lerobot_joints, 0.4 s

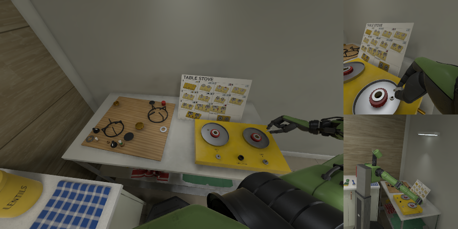R joints -42 84 37 75 111, 294 -643 969, 16 56 -82, 99 -12 11, 1, tips 15 35 124, 16 58 125, 7 44 65, -10 42 58. Torso joints 730. Base. Head -18 48. Camera 125 -25 1484, 64 -21 -74, -31 -95 0
{"j1.pos": -41.7, "j2.pos": 83.9, "j3.pos": 36.9, "j4.pos": 75.0, "j5.pos": 111.1, "grip.pos": 1, "thumb_x.pos": 14.6, "thumb_y.pos": 35.4, "thumb_z.pos": 124.4, "index_x.pos": 15.9, "index_y.pos": 58.2, "index_z.pos": 124.9, "middle_x.pos": 6.6, "middle_y.pos": 44.2, "middle_z.pos": 65.4, "ring_x.pos": -10.3, "ring_y.pos": 42.3, "ring_z.pos": 58.1, "t1.pos": 730.2, "forward.pos": 0.0, "left.pos": 0.0, "turn_left.pos": 0.0, "pan.pos": -18.1, "tilt.pos": 48.0}

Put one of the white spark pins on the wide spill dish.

{"j1.pos": -41.7, "j2.pos": 83.9, "j3.pos": 36.8, "j4.pos": 75.0, "j5.pos": 111.2, "grip.pos": 0, "thumb_x.pos": 15.9, "thumb_y.pos": 41.8, "thumb_z.pos": 122.7, "index_x.pos": 16.7, "index_y.pos": 52.7, "index_z.pos": 123.1, "middle_x.pos": 6.5, "middle_y.pos": 44.1, "middle_z.pos": 66.0, "ring_x.pos": -10.3, "ring_y.pos": 42.4, "ring_z.pos": 57.5, "t1.pos": 735.2, "forward.pos": 0.0, "left.pos": 0.0, "turn_left.pos": 0.0, "pan.pos": -18.0, "tilt.pos": 48.0}
